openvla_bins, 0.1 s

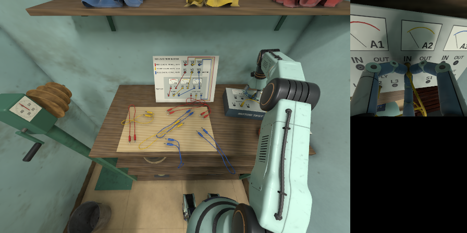R 496 -121 753, 17 67 72, 81 32 -49, 7, tips 0 -12 131, 10 6 131, -11 6 131. Base. Camera 1521, 0 -60 -80

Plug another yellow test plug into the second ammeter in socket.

128 128 128 128 128 128 15 128 126 128 130 130 128 126 130 128 128 128 128
